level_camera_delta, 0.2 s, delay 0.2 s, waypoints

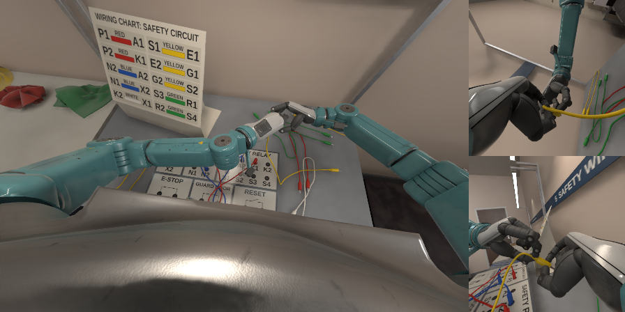R 128 433 327, -80 46 -37, -56 -37 74, 1, tips 17 36 106, 18 58 108, 6 45 63. L 127 409 320, 32 68 66, -75 61 -26, 0, tips 17 -37 106, 19 -53 108, 7 -44 68. Base. Camera 1425, 0 90 44, 100 0 0

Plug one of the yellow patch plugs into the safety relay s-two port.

R501499500500500500499t502507496i501494497m500499500 L499500500500500500501t501493496i502508495m500500495 B500500500
